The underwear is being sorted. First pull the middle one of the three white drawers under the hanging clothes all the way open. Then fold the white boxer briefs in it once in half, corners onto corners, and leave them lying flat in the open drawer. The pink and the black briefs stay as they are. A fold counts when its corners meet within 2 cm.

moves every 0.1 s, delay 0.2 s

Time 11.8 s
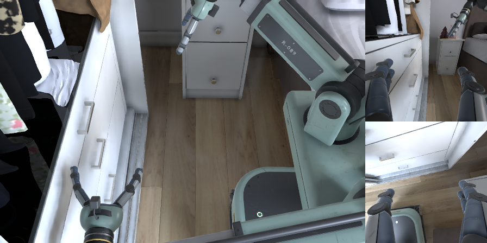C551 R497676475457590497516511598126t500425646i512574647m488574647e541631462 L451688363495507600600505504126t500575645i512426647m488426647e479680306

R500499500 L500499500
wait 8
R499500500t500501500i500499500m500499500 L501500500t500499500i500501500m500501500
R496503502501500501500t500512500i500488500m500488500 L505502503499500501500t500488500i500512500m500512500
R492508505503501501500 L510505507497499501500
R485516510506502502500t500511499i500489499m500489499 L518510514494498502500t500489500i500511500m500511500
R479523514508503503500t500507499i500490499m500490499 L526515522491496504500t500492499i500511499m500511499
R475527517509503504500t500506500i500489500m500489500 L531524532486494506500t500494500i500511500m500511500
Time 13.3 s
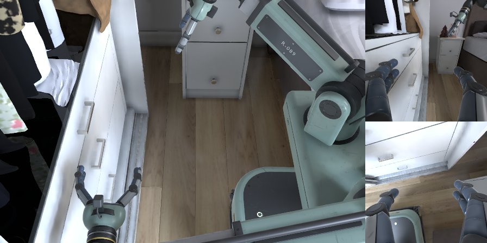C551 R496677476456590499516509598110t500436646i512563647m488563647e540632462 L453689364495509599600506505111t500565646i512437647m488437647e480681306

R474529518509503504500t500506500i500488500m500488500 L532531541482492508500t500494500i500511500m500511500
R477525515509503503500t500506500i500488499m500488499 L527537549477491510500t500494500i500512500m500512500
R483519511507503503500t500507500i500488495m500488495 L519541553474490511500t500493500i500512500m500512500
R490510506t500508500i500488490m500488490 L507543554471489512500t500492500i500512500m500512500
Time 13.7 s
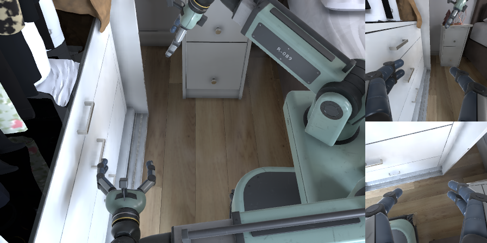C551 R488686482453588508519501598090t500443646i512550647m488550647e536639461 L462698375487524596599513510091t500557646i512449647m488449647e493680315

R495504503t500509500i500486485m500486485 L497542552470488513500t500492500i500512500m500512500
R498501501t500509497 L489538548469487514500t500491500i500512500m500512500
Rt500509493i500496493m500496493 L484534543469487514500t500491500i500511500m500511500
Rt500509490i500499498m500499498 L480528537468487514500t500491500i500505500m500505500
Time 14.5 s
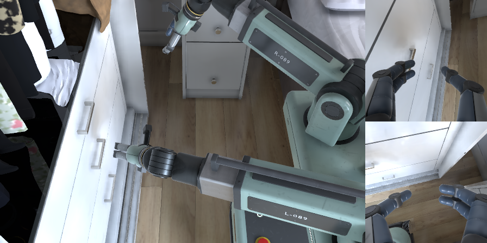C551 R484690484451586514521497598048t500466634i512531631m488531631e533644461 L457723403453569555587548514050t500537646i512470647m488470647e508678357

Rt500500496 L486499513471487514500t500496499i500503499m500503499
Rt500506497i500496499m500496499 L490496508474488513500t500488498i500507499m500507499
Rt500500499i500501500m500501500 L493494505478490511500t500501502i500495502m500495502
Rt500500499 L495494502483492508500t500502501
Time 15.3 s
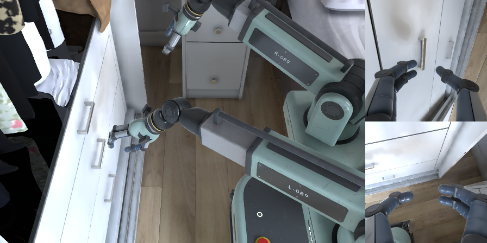C551 R484690484451586514521497598045t500468630i512530631m488530631e533644461 L450724408430571504571570500039t500529645i512473647m488473647e512677390

L500499499499500500500
hold
hold
hold
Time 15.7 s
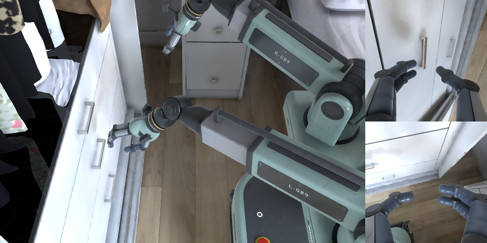C551 R484690484451586514521497598045t500468630i512530631m488530631e533644461 L450724408429571502571571499039t500529645i512473647m488473647e512677392

hold
R500498499
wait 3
L497502500t500496501i500504500m500504500
L494505500
L488512500t500498500i500501500m500501500
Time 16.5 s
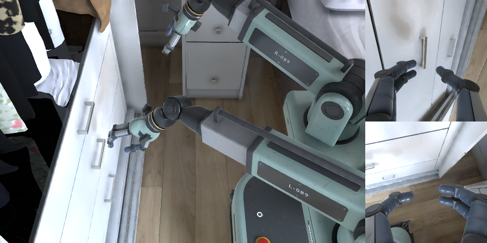C551 R484690484451586514521497598045t500468630i512530631m488530631e533643460 L450723408429571501571571499039t500529645i512473647m488473647e512677392

L482518501t500494498i500505499m500505499
L478523502t500498500i500501500m500501500
L476525502t500499500
L477524501
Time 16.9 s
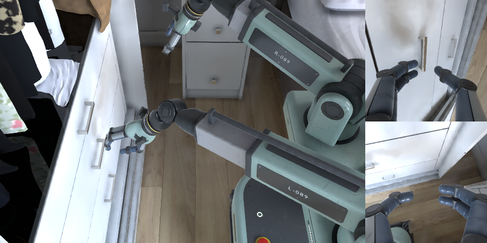C551 R484690484451586514521497598045t500468630i512530631m488530631e533643460 L446728408429571501571571498030t500524645i512476647m488476647e509680392

L480522500
L484518501
L487514500
L491510500
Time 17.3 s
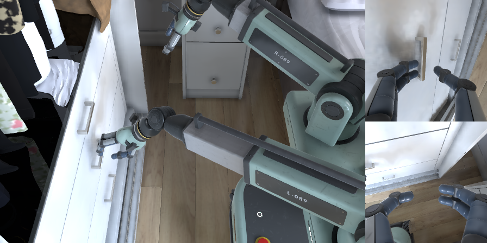C551 R484690484451586514521497598045t500468630i512530631m488530631e533643460 L439735409429571501571571499030t500524645i512477647m488477647e502687393

L494506500
L497503500
hold
hold
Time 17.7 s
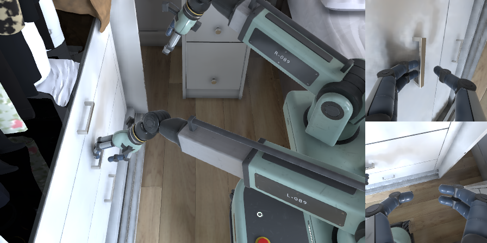C551 R484690484451586514521497598045t500468630i512530631m488530631e533643460 L436739409429571501571571499030t500524645i512477647m488477647e499690394

hold
Lt500495500i500505500m500505500
hold
Lt500495500i500505500m500505500
Lt500495500i500500499m500500499
Lt500495500
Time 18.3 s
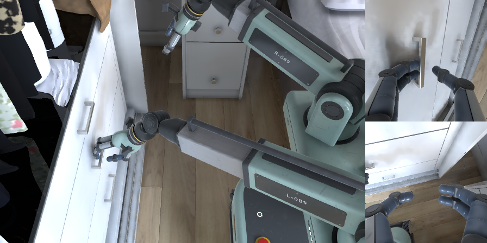C551 R484690484451586514521497598045t500468630i512530631m488530631e533643460 L435739409429571501571571499024t500520645i512479647m488479647e498691394

Lt500495500
Lt500495500
Lt500495500
Lt500495500i500499500m500499500
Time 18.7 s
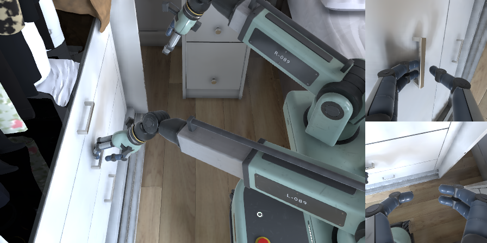C551 R484690484451586514521497598045t500468630i512530631m488530631e533643460 L435739409429571501571571499020t500515645i512478646m488478646e498691394

Lt500495500
Lt500495500
Lt500497500
Lt500494497i500507499m500507499
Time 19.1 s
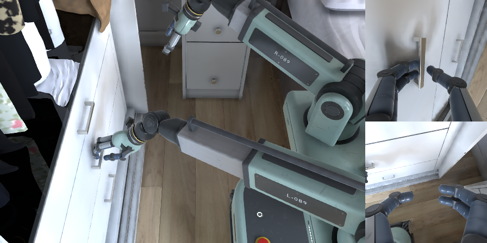C551 R484690484451586514521497598045t500468630i512530631m488530631e533643460 L435739409429571501571571499015t500509645i512477646m488477646e498691394

Lt500498500i500504500m500504500
Li500501500m500501500
Lt500491496i500507498m500507498
Lt500480488i500517494m500517494
Lt500473481i500524490m500524490
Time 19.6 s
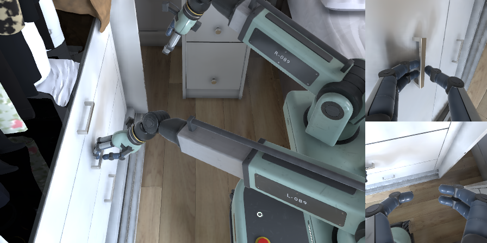C551 R484690484451586514521497598045t500468630i512530631m488530631e533643460 L435739409429571501571571499009t500505645i512479647m488479647e498691394

L502499499t500476483
L506499499t500477485i500524490m500524490
L514499499t500480487i500525489m500525489
L525499499t500481488
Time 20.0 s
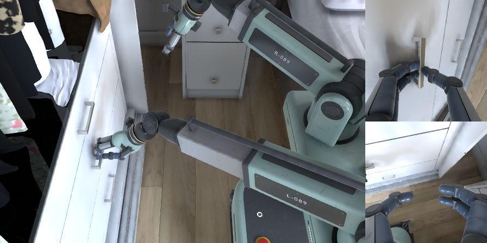C551 R484690484451586514521497598045t500468630i512530631m488530631e533643460 L435739409430571502571570498002t500499641i512480646m488480646e498691394

L537499498
L548499497
L556499497
L561499497
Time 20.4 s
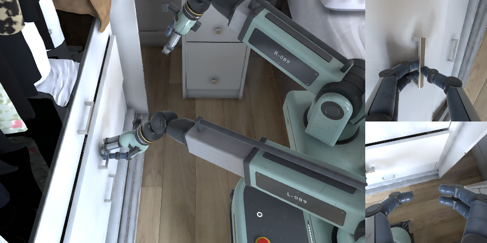C551 R484690484451586514521497598045t500468630i512530631m488530631e533643460 L441739409430571501571570498001t500498641i512480646m488480646e503690393

L564499497
L565499496t500482489
L564499496
L563499496
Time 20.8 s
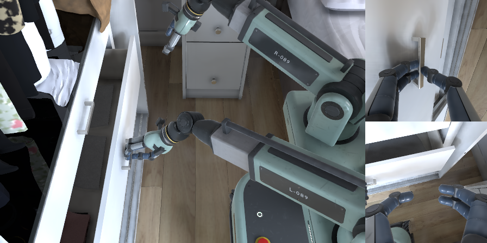C551 R484690484451586514521497598045t500468630i512530631m488530631e533643460 L461739408429571502571571498001t500498641i512480646m488480646e520690391

L558499496
L551499497
L540499497
L530500497
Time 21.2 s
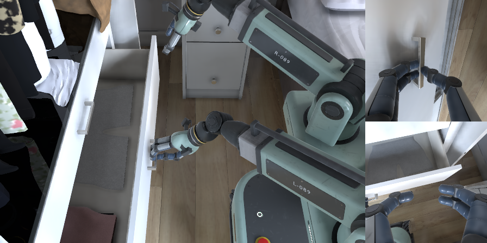C551 R484690484451586514521497598045t500468630i512530631m488530631e533643460 L480739408429571502571571498001t500498642i512480646m488480646e537689389

L519500498t500483489i500526488m500526488
L511499498
hold
hold
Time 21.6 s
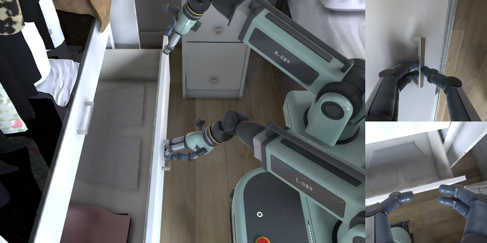C551 R484690484451586514521497598045t500468630i512530631m488530631e533643460 L489739408429571502571571498001t500498642i512480646m488480646e547689388

hold
L500499500500500500500
Lt500484491
hold
hold
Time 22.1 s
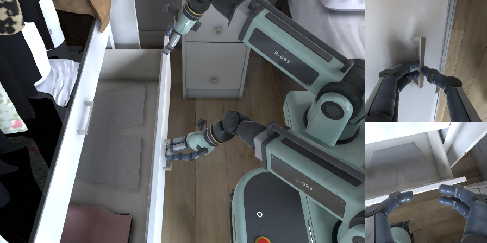C551 R484690484451586514521497598045t500468630i512530631m488530631e533643460 L490739408430571502571570498001t500498642i512480646m488480646e547689388

Lt500486492i500523490m500523490
L501500499t500494497i500510497m500510497
Lt500501500i500499500m500499500
L502499499t500503500i500497500m500497500
L501499499t500505500i500496499m500496499
Lt500523502i500488499m500488499
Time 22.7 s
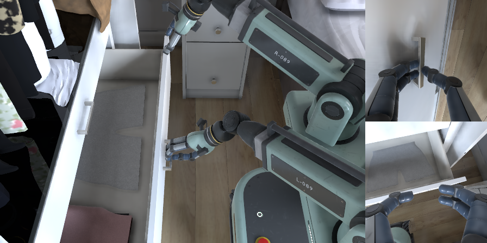C551 R484690484451586514521497598045t500468630i512530631m488530631e533643460 L490739408430571502571570498005t500500642i512478647m488478647e547689388

Lt500527502i500487499m500487499
Lt500521503i500492500m500492500
Li500501500m500501500
Li500508500m500508500
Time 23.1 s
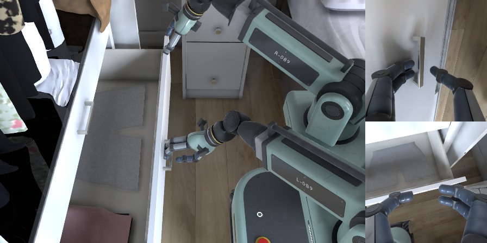C551 R484690484451586514521497598045t500468630i512530631m488530631e533643460 L490739408430571502571570498037t500521644i512467646m488467646e548689387

hold
hold
hold
hold
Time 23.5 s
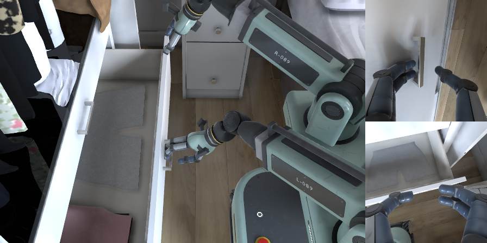C551 R484690484451586514521497598045t500468630i512530631m488530631e533643460 L490739408430571502571570498037t500527645i512472646m488472646e548689387

L500497500
L500492500
L501485501
L502473504502501499500
L502461509503503498500
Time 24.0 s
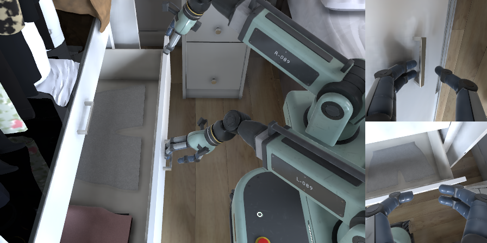C551 R484690484451586514521497598045t500468630i512530631m488530631e533643460 L490738408430571502571570498036t500527645i512473646m488473646e548688387

L501450516505505496500
L500443523507506494500
L499442528510508490500
L496445530513509487500
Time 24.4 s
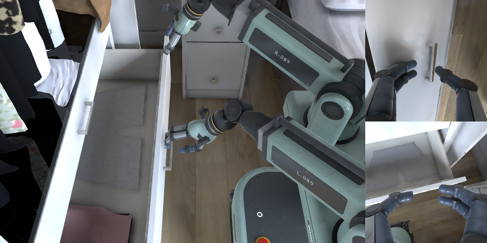C551 R484690484451586514521497598045t500468630i512530631m488530631e533643460 L491726411432573507573568498036t500527645i512473646m488473646e548679387

L492454530516510482500t500501500
L488462530518511479500
L485470529520512476500
L484475529522512474500
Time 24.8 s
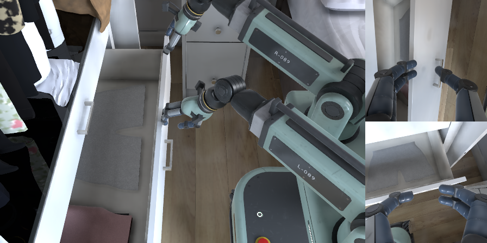C551 R484690484451586514521497598045t500468630i512530631m488530631e533643460 L490709421445580523583556500036t500527645i512473646m488473646e541663388

L483481528523511472500
L484487527522509471500
L484496524520507473500
L486506521517505476500
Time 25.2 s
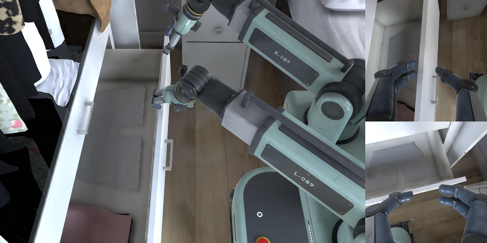C551 R484690484451586514521497598045t500468630i512530631m488530631e533643460 L485702431474584548595530500037t500527646i512473646m488474646e523654386

L489517516513503481500
L493525511510501486500
L496529506506500491500
L498529502
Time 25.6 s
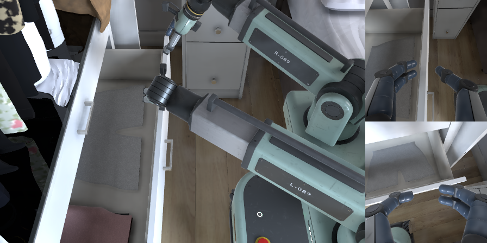C551 R484690484451586514521497598045t500468630i512530631m488530631e533643460 L481704438497577564600506497037t500527646i512473646m488474646e505658385

L499524500
L500518499
L503510500
L508505500
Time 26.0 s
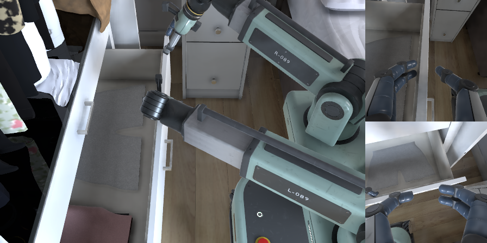C551 R484690484451586514521497598045t500468630i512530631m488530631e533643460 L481713439502574567600500498037t500527646i512473646m488474646e501667385

L518502499
L527500498
L538499498m500501500
L550500498i500506500m500506500
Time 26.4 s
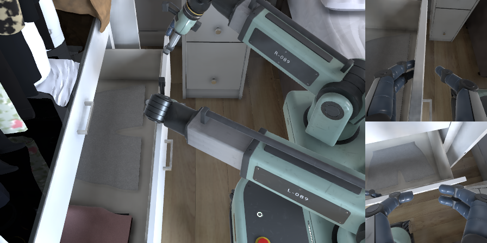C551 R484690484451586514521497598045t500468630i512530631m488530631e533643460 L483715439501574567600500498037t500527646i512473646m488473646e503669384

L557500498i500510499m500510499
L561500497i500511499m500511499
L558500497i500512498m500512498
L553500498i500512498m500512498
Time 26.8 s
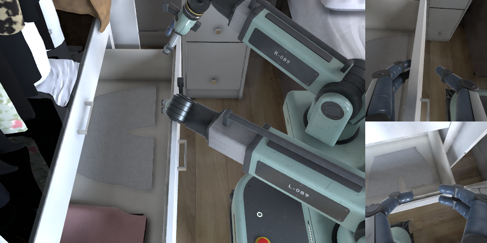C551 R484690484451586514521497598045t500468630i512530631m488530631e533643460 L498715439500574567600501498043t500527646i512467648m488467648e515669383

L544500498i500511498m500511498
L535500498i500510498m500510498
L526500498
L518500499
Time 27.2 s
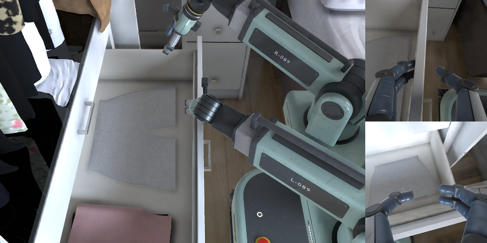C551 R484690484451586514521497598045t500468630i512530631m488530631e533643461 L514715439501574567600501498036t500527646i512475647m488475647e531669381

L512499499
L510499499i500505498m500505498
Li500507498m500507498
hold
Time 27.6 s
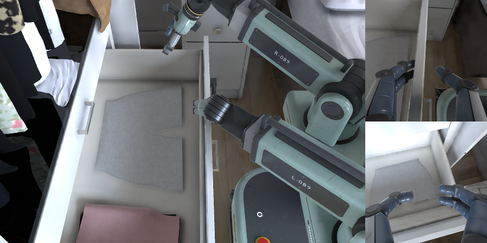C551 R484690484451586514521497598045t500468630i512530631m488530631e533643460 L519715438500574567600501498037t500527646i512473647m488473647e536669380

Li500511498
Lm500511498
Li500512497m500512497
Li500513497m500513497
Lt500501501i500502500m500502500
Lt500511503i500493502m500493502
Lt500525504i500476503m500476503
L503500500t500538501i500468501m500468501
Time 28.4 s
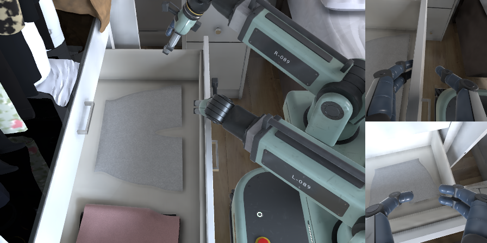C551 R484690484451586514521497598045t500468630i512530631m488530631e533643460 L519715438500574567600501498040t500528646i512470647m488470647e537669380

Lt500536498i500467498m500467498
Li500475496m500475496
Lt500514496
hold
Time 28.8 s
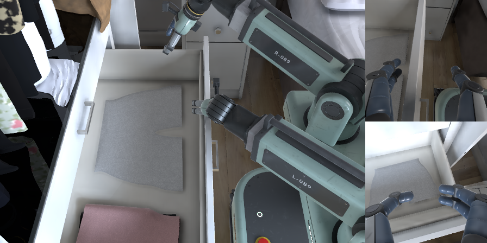C551 R484690484451586514521497598045t500468630i512530631m488530631e533643460 L521716438501574567600500498113t500566648i512436649m488436649e538669380

hold
Lt500501500
R499500499500500499500 L500497500t500491500i500509500m500510500
R497503497497499498500 L499493500t500487500i500512500m500512500
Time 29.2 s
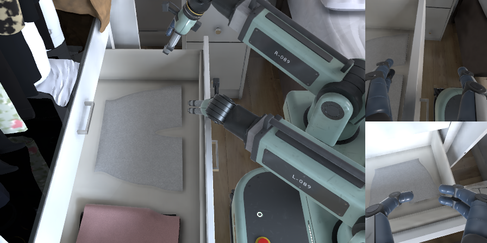C551 R484690484451586514521497598045t500468630i512530631m488530631e533643460 L521716438501574567600500498126t500575645i512427647m488427647e538669380

R495506494495499497500 L499486500t500488500i500511500m500511500
R494508492493499496500 L498476500t500491499i500511499m500511499
R493509491492499495500 L497467499500501501500t500493500i500511500m500511500
R492509491492499495500 L494460498499503502500t500494500i500511500m500511500
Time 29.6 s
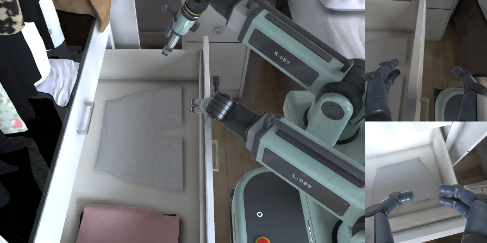C551 R484691483452587511521499598045t500468630i512530631m488530631e532644461 L520714438501574567600500498109t500564646i512438647m488438647e537668380

R491510490491499495500 L491458497497506504500t500494500i500512500m500512500
R490511488490499494500 L486461496495510507500t500493500i500512496m500512496
R489512486488498493500 L481469494493515510500t500492500i500512492m500512492
R489513485487498493500 L475479491491520513500t500492500i500513485m500513485
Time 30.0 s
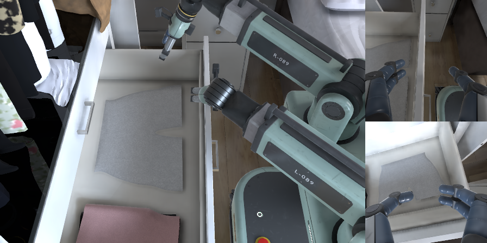C551 R481694480457590503520506598045t500468630i512530631m488530631e527644463 L519702438502575566600502495089t500556646i512450647m488450647e536658380

R489514485486498492500 L470487489489524515500t500491497i500511487m500511487
R489514484487498492500 L466494486488527517500t500491494i500504493m500504493
R489515483487498492500 L462499485487528518500t500491491i500503497m500502497
R489515482488498493500 L459505483487528519500t500489488i500501499
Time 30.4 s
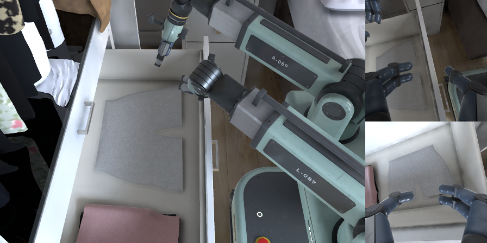C551 R478699475466593488519520596045t500468630i512530631m488530631e519646467 L511694435504582556594515471060t500545644i512468632m488468632e528649383

R489516482488499494500 L456510483487528519500t500488493i500502499m500502499
R490517482489499494500 L453515482487528519500t500501500i500501499m500501499
R491518482490499495500 L451520482487528518500t500501499
R493519482492499495500 L448526481487528518500t500500496
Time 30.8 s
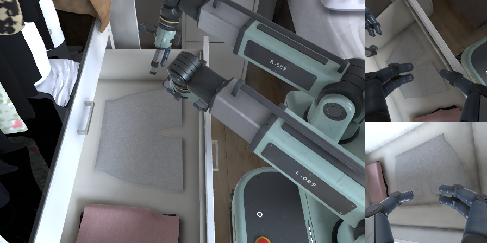C551 R474705469474593475519531593045t500468630i512530631m488530631e512650469 L497696429502590543576526441045t500532633i512470631m488469631e517646387

R494520482493499496500 L445531481487528519500t500495496i500502499m500503499
R495521482494499496500 L443536482487528519500t500490497i500507498m500507498
R495522482495499497500 L442540483487528519500t500499498i500499500m500499500
R497524482 L440544483487528519500
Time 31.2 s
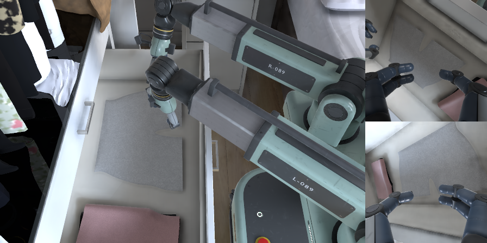C551 R472711463479592466520538590045t500468630i512530631m488530631e506656470 L480705422495595529547528417044t500532631i512471630m488471630e505649390

R498524483498500499500 L440547485487528519500t500504499
R498524484498500499500 L440548486488526518500i500498501m500498501
R498523485 L443549488489523517500
R499521486 L447547491491519514500
